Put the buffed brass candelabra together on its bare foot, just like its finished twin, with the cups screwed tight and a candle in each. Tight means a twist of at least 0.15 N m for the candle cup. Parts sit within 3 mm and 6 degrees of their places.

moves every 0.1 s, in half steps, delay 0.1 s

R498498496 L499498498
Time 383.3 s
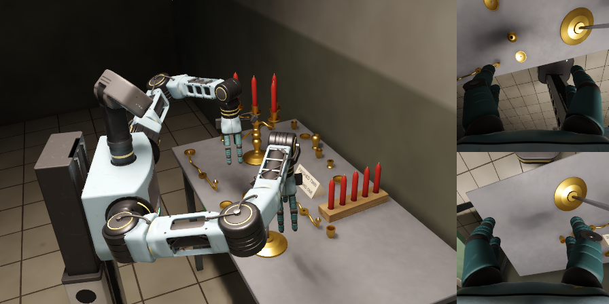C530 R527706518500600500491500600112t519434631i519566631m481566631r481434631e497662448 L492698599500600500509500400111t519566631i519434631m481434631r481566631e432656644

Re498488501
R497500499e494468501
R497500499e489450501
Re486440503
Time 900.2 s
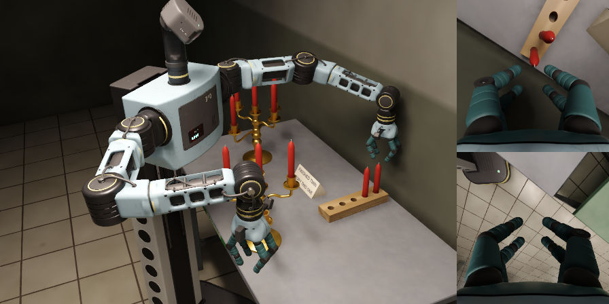C530 R503692458499600500583500444028t519478631i519522631m481522631r481478631e426643458 L625721615500600500419500558033t519525631i519475631m481475631r481525631e557645646

hold
L497498499
L496498497
hold
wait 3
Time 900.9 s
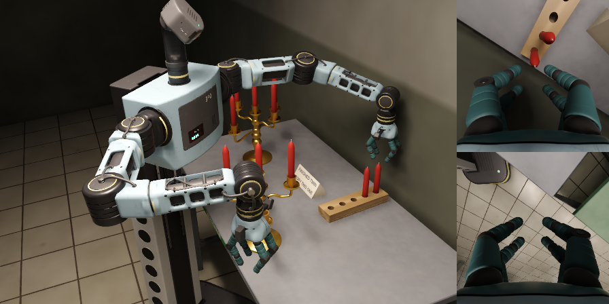C530 R503692458499600500583500444028t519478631i519522631m481522631r481478631e426643458 L625721614500600500419500558033t519525631i519475631m481475631r481525631e557645646

L496512502
L496528505
L496546505
L496556502
L496560502
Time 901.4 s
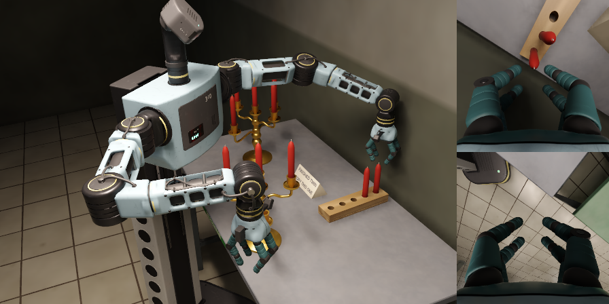C530 R503692458499600500583500444028t519478631i519522631m481522631r481478631e426643458 L625725615500600500419500558033t519525631i519475631m481475631r481525631e558648644

L496560502
L496554502
L496544502
hold
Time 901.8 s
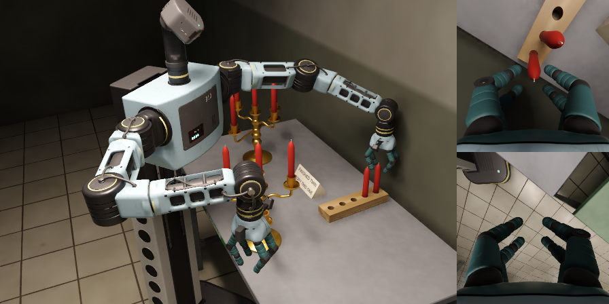C530 R503692458499600500583500444028t519478631i519522631m481522631r481478631e426643458 L625734615500600500419500558033t519525631i519475631m481475631r481525631e558653642

L497512499
hold
hold
hold
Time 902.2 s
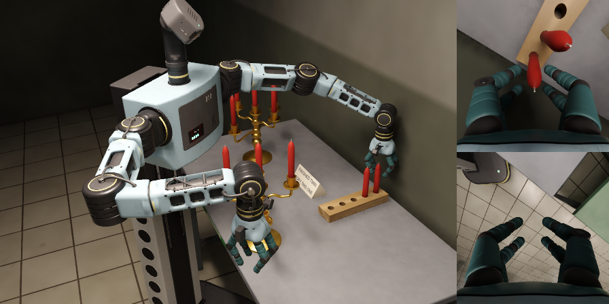C530 R503692458499600500583500444028t519478631i519522631m481522631r481478631e426643458 L625737615500600500419500558033t519525631i519475631m481475631r481525631e558654641

Lt500495500i500505500m500505500r500496500
hold
Lt500495500i500505500r500496500
Lt500495500i500505500m500505500r500496500
Lt500495500i500505500r500496500
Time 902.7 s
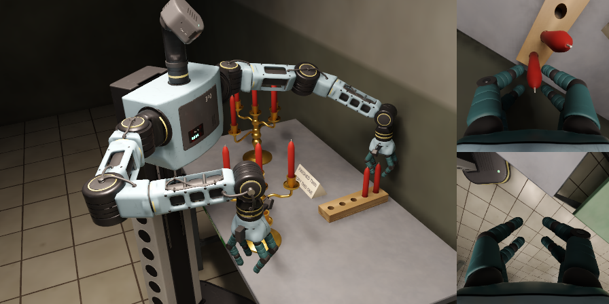C530 R503692458499600500583500444028t519478631i519522631m481522631r481478631e426643458 L625737615500600500419500558023t519519631i519480631m481479631r481521631e558654641

Lt500494500i500505500m500504500r500496500
Lt500499500i500501500m500504500r500496500
Lm500504500r500496500
Lm500504500r500496500
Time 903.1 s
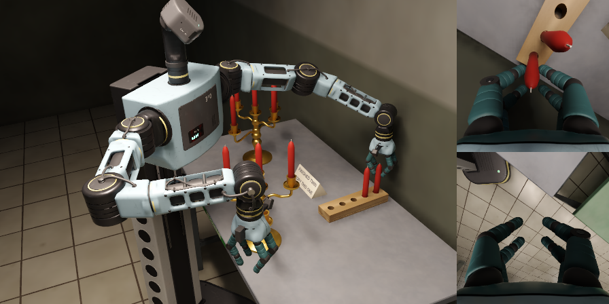C530 R503692458499600500583500444028t519478631i519522631m481522631r481478631e426643458 L625737615500600500419500558018t519516632i519482632m481484631r481517631e558654641

Lm500504500r500496500
Lm500504500r500496500
Lm500504500r500496500
Lm500504500r500496500
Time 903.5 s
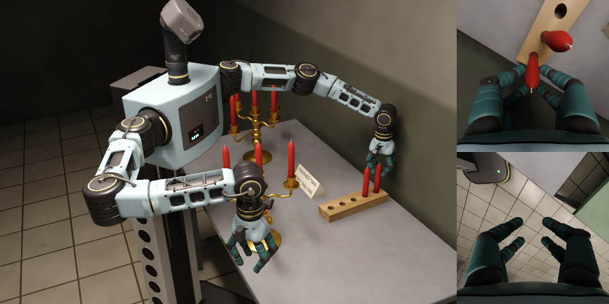C530 R503692458499600500583500444028t519478631i519522631m481522631r481478631e426643458 L625737615500600500419500558018t519517632i519482632m481489631r481512631e558654641

Lm500504500r500496500
Lm500504500r500496500
Lm500504500r500496500
Lt500496499i500505498m500503499r500497499
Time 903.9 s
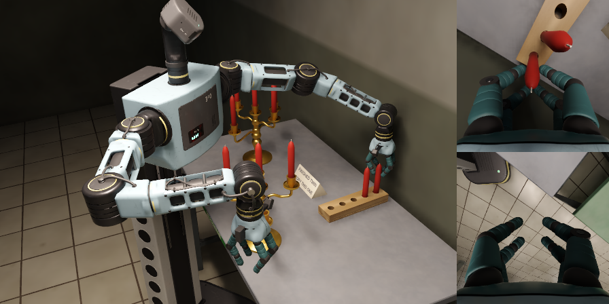C530 R503692458499600500583500444028t519478631i519522631m481522631r481478631e426643458 L625737615500600500419500558018t519517632i519482632m481493631r481508631e558654641

Lt500491497i500513495m500510495r500491495
L496496502r500490495
L498480501i500513496
L498456501t500492497i500514495m500510495r500490495
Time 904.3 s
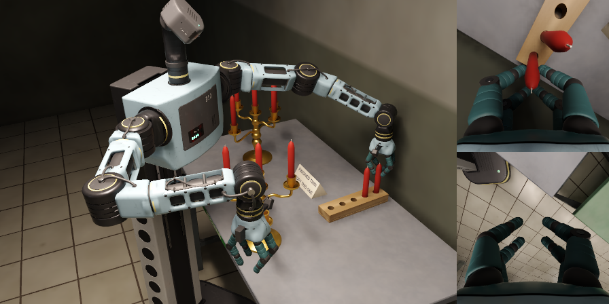C530 R503692458499600500583501444028t519478631i519522631m481522631r481478631e426643458 L625737615500600500419500558015t519515631i519483631m481495630r481506630e558654641

L497418499500502500500t500491497e500456521
L495386498500504500500i500514495m500511495r500489495e501440527
L493362495500506500500t500490496i500516494m500512494r500488494
L489350488501510502500t500488495i500518493m500515492r500486493
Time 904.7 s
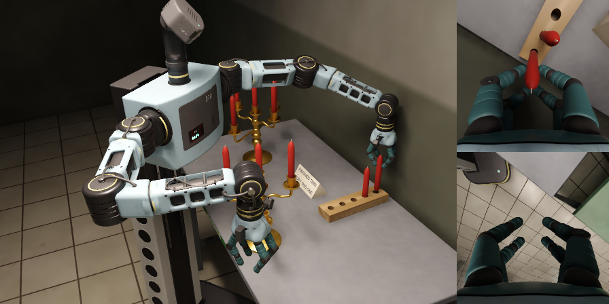C530 R503692458499600500583501444028t519478631i519522631m481522631r481478631e426643458 L625722614501600500420501559015t519515631i519484631m481495630r481506630e557646646

L484346479501512502500t500487494i500520491m500517490r500483491
L479346470501512502500t500486494i500523490m500519489r500481490
L473350460501512502500t500485493i500525488m500521488r500479488
L466354450501512502500
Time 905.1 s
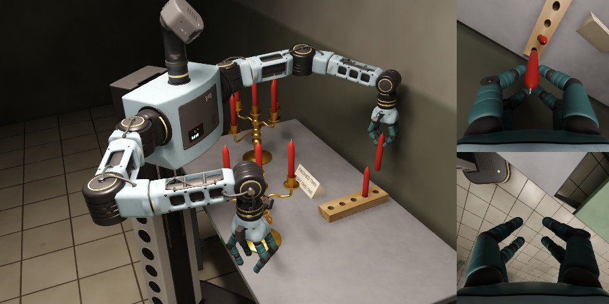C530 R503692458499600500583501444028t519478631i519522631m481522631r481478631e426643458 L622700610500600500423500564014t519514630i519484631m481495630r481506630e556637649

L459360438501512502500e498446480
L452368426500512500500e501444472
L446380414500512500500
L439390401501514502500
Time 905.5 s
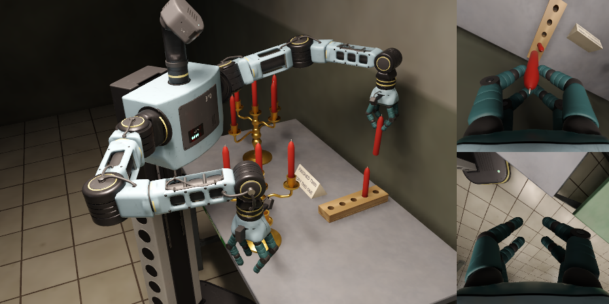C530 R503692458499600500583501444028t519478631i519522631m481522631r481478631e426643458 L616679600501600500428500569014t519514630i519484631m481495630r481506630e555629647

L434404392501514502500
L428414386501514502500
L420424384500512500500
L414432385500512500500e497462440
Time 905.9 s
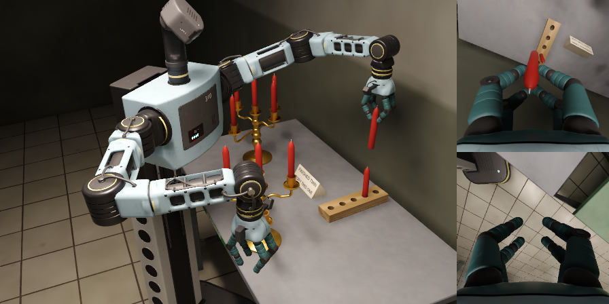C530 R503692458499600500583501444028t519478631i519522631m481522631r481478631e426643458 L606665583500600501433500574014t519514630i519484631m481495630r481506630e556623640

L405438390498512501500e495462441
L398442394498512501500e491464443
L390448400498512501500e491468446
L384454406498512501500e490470448
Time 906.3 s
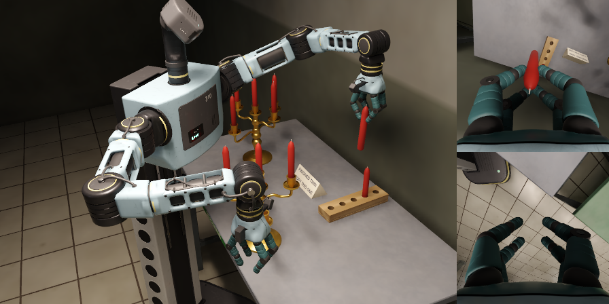C530 R503692458499600500583501444028t519478631i519522631m481522631r481478631e426643458 L592656566501600501437500578014t519514630i519484631m481495630r481506630e555618632

L378460412499512503500e488472449
L371466416499514503500e486472450
L366472423499514503500
L362476428498514501500
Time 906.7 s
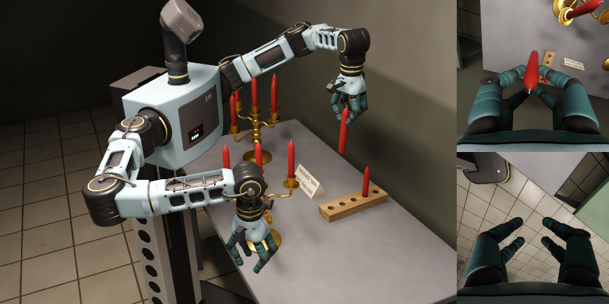C530 R503692458499600500583501444028t519478631i519522631m481522631r481478631e426643458 L573651552500600501443500582014t519514630i519484631m481495630r481506630e553613624

L359482434498512501500
L356488438498512501500
L355498443499512503500e477478446
L355508443499512503500e474478441
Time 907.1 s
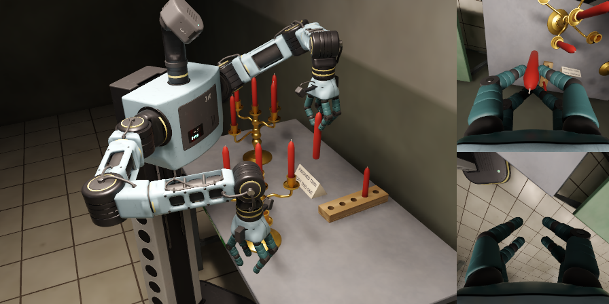C530 R503692458499600500583501444028t519478631i519522631m481522631r481478631e426643458 L552649542501600500448500586014t519514630i519484631m481495630r481506630e550610617

L356524447499512503500
L362542448499512503500
L374568453498512501500
L391592460498512501500
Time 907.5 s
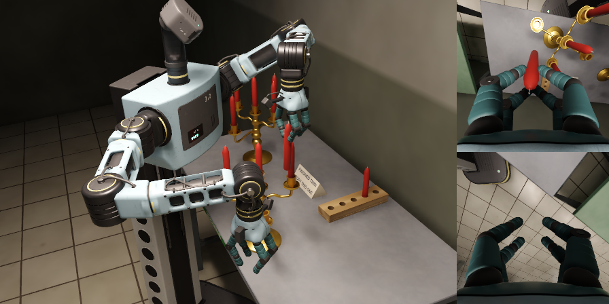C530 R502692458500600500583500444028t519478631i519522631m481522631r481478631e426643458 L531654533501600501454500589014t519514630i519484631m481495630r481506630e546608607

L415614469498512501500e497530449
L438626479499512503500e504538457
L460616490499510503500
L478594498
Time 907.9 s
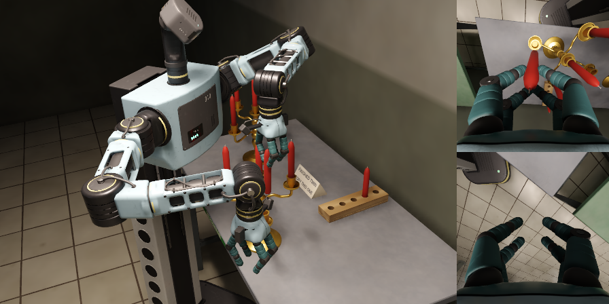C530 R503692458500600500583500444028t519478631i519522631m481522631r481478631e426643458 L519671529501600501459499591014t519514630i519484631m481495630r481506630e546612600

L489560501
Lt500486494i500526487
hold
hold
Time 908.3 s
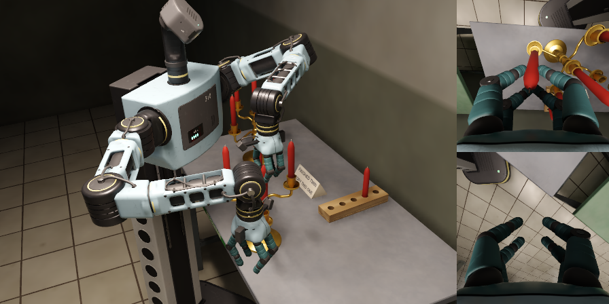C530 R503692458500600500583500444028t519478631i519522631m481522631r481478631e426643458 L518679528500600501461499592014t519514630i519484631m481495630r481506630e547615599

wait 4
L500498504
L503500505
hold
hold
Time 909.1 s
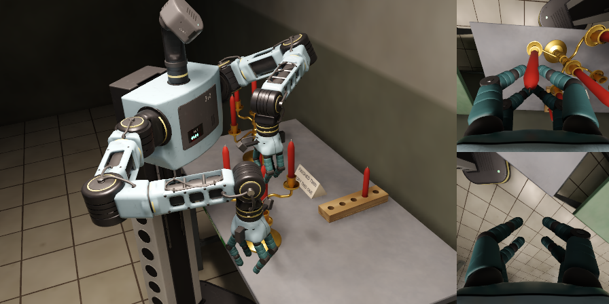C530 R503692458500600500583500444028t519478631i519522631m481522631r481478631e426643458 L518679528500600501461499592014t519514630i519484631m481495630r481506630e547615599

hold
hold
L496500509495500498500
L492504514491500496500
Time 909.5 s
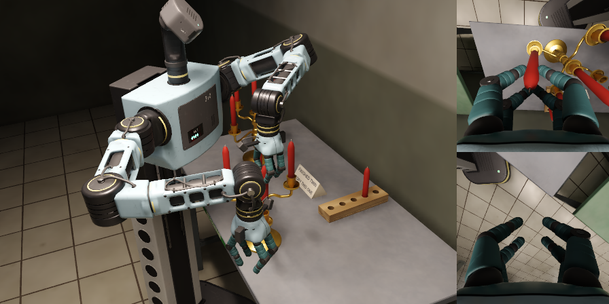C530 R503692458500600500583500444028t519478631i519522631m481522631r481478631e426643458 L518679529500600500461500592014t519514630i519484631m481495630r481506630e547615599

L490510515490500494500
L492518514491500496500
L494524510
L497526506
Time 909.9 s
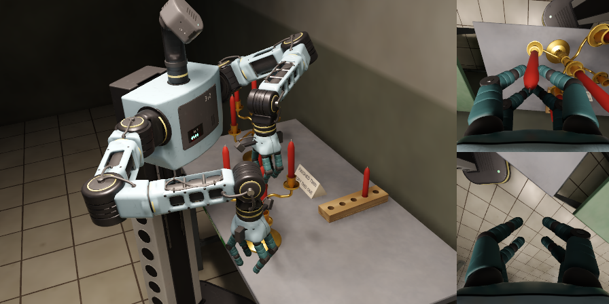C530 R502692458500600500583500444028t519478631i519522631m481522631r481478631e426643458 L517682530503600495461505592014t519514630i519484631m481495630r481506630e548615601

L497526504
L499524503
L499524503
L497522504
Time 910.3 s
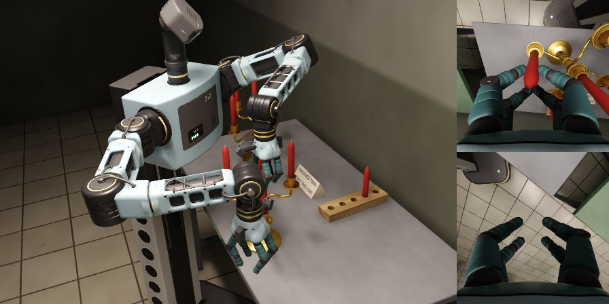C530 R503692458500600500583501444028t519478631i519522631m481522631r481478631e426643458 L517686530503600495461505592014t519514630i519484631m481495630r481506630e549617601

L497522504
L499520503e497502495
Le498500496
hold
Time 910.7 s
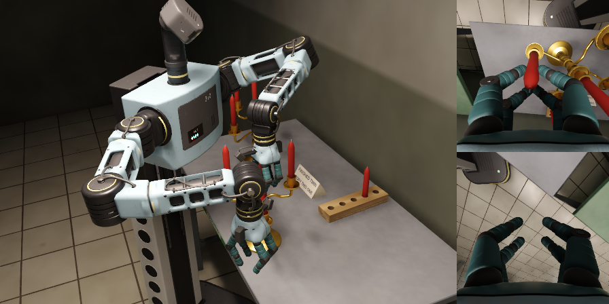C530 R503692458500600500583501444028t519478631i519522631m481522631r481478631e426643458 L517689530502600495461505592014t519514630i519484631m481495630r481506630e549618600

hold
hold
Lt500488496i500523490m500518490r500482490
Lt500495498i500510496m500508496r500492496
Lt500501500i500499500m500499500r500501500
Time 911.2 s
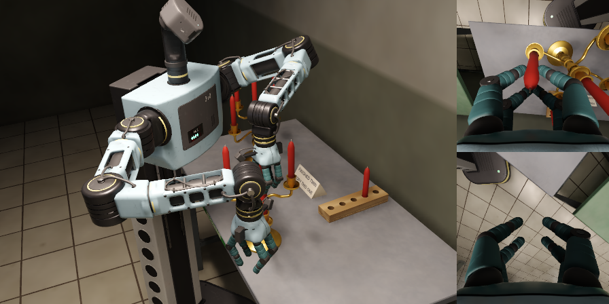C530 R503692458500600500583500444028t519478631i519522631m481522631r481478631e426643458 L517689530503600495461505592014t519515631i519484631m481495630r481506630e549618600

L499500503499500498500t500502500i500497500m500497500r500503500
Lt500504500i500495500m500496500r500504500
Lt500512500i500489500m500483500r500516500
Lt500510500i500491500
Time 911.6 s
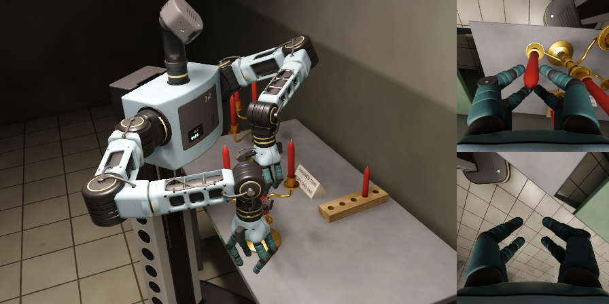C530 R503692458500600500583500444028t519478631i519522631m481522631r481478631e426643458 L517689530503600495461506592027t519521631i519478631m481489631r481512630e549617600

Lt500504500i500497500m500487501r500512501
hold
Lm500497500r500503500
Lr500502500
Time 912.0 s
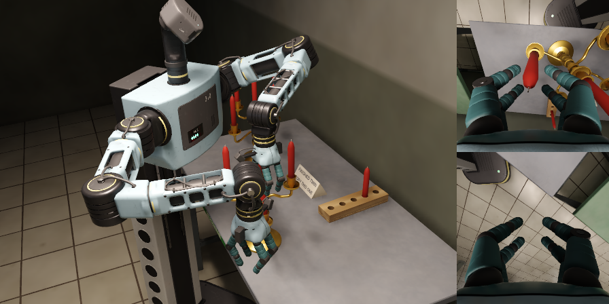C530 R503692458500600500583500444028t519478631i519522631m481522631r481478631e426643458 L517689530503600495461506592034t519525631i519474631m481476631r481524631e549617600

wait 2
L497480504
L497458504
L500428504
L503410505
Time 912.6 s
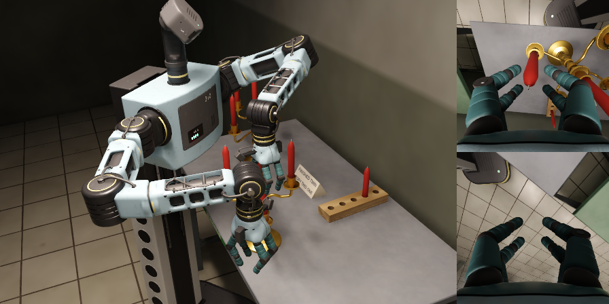C530 R503692458500600500583501444028t519478631i519522631m481522631r481478631e426643458 L517686530503600495461506592034t519525631i519474631m481475631r481525631e548616601

L516410509500504500500
L537428514501512502500
L573456521501524502500e517502543
L605482529503536501500e527518554
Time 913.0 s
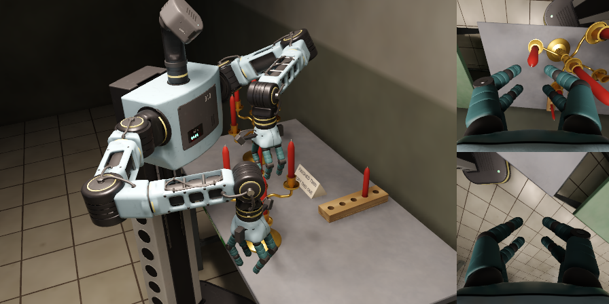C530 R502692458500600500583500444028t519478631i519522631m481522631r481478631e426643458 L520673531503600495464506593034t519525631i519474631m481475631r481525631e549613606

L628504537502546499500e531528561
L639520542502552499500
L641532545502556499500
L642538550502556499500
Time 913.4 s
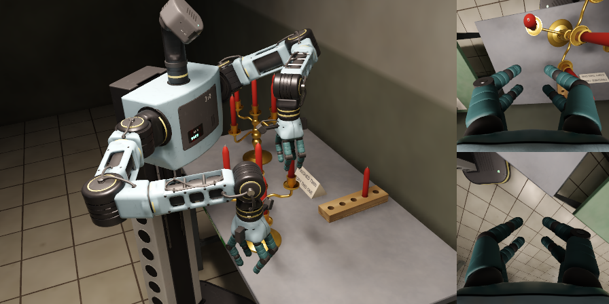C530 R503692458500600500583500444028t519478631i519522631m481522631r481478631e426643458 L539674536501600495486505599034t519525631i519474631m481475631r481525631e554618615

L637544559504556498500
L635546567504556498500e518540558
L629546577504556498500
L622544586502556499500
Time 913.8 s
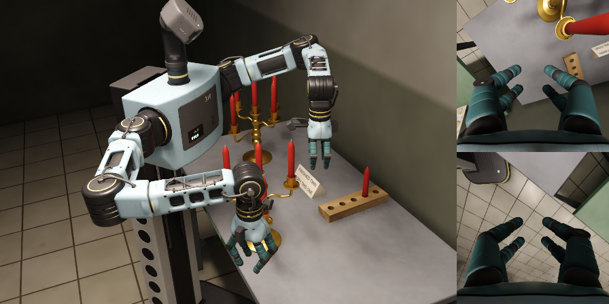C530 R503692458500600500583500444028t519478631i519522631m481522631r481478631e426643458 L560680544499600496516504599034t519525631i519474631m481475631r481525631e557625625

L617546596502556499500
L611546603501556497500
L605546609503556496500e500530566
L598544612503556496500e495526566
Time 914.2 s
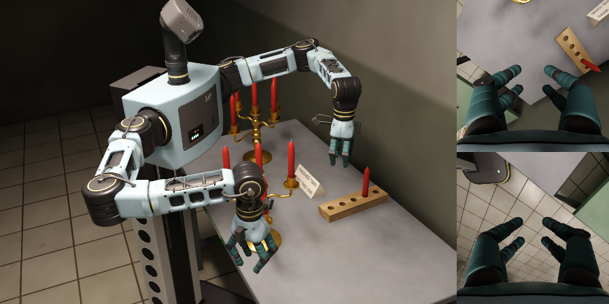C530 R503692458500600500583500444028t519478631i519522631m481522631r481478631e426643458 L578687558498600497544504590034t519525631i519474631m481475631r481525631e558631636

L592544618503556496500e492520564
L589546620504556498500
L585550622503556496500
L583556618503556496500
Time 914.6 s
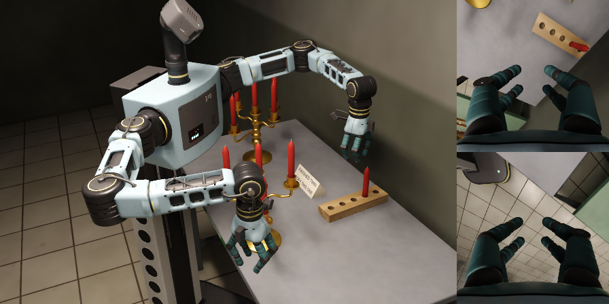C530 R503692458500600500583500444028t519478631i519522631m481522631r481478631e426643458 L593694576498600498569503573034t519525631i519474631m481475631r481525631e557635645

L580566616503556496500
L574576610503556496500
L565592597503556496500
L553604580501554497500e501536506
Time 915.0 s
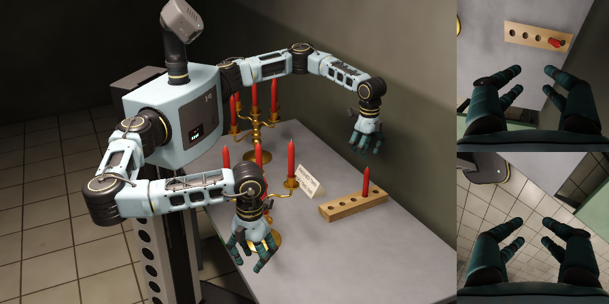C530 R503692458500600500583500444028t519478631i519522631m481522631r481478631e426643458 L605704593499600499587502549034t519525631i519474631m481475631r481525631e555640651

L537598555501546497500e503530494
L521582534501536497500
L509554516
hold
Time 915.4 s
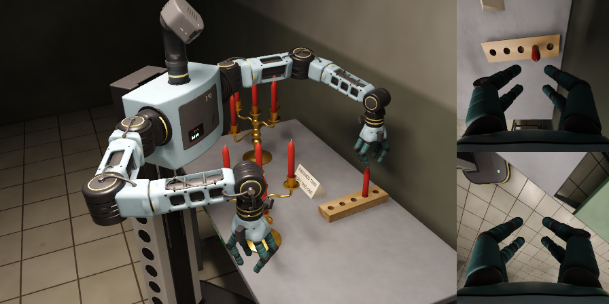C530 R503692458499600500583500444028t519478631i519522631m481522631r481478631e426643458 L611719602499600500596501527034t519525631i519474631m481475631r481525631e556644651

L498510501501504497500
hold
hold
hold
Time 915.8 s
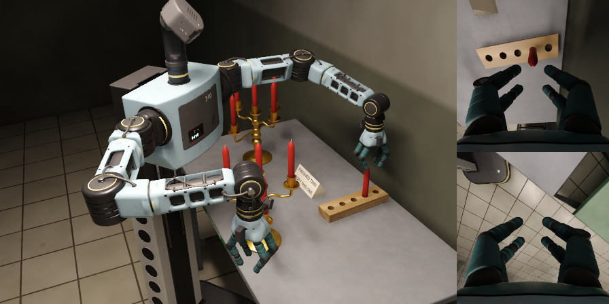C530 R503692458499600500583500444028t519478631i519522631m481522631r481478631e426643458 L611721602500600500597500524034t519525631i519474631m481475631r481525631e556645651

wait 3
L497498499
hold
hold
L496512497
L496528497
L496546497
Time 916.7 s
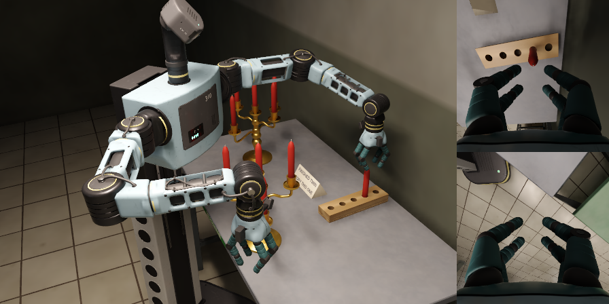C530 R503692458499600500583500444028t519478631i519522631m481522631r481478631e426643458 L611722602500600500597500524034t519525631i519474631m481475631r481525631e556645650

L495556498
L497560499
L496562502
L496554502
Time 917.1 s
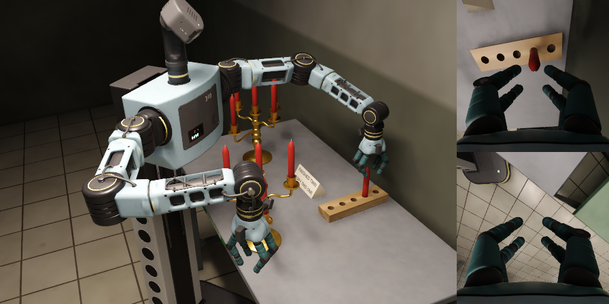C530 R503692458499600500583500444028t519478631i519522631m481522631r481478631e426643458 L611730601500600500597500524034t519525631i519474631m481475631r481525631e556649648

L498542501
L498526501
hold
hold
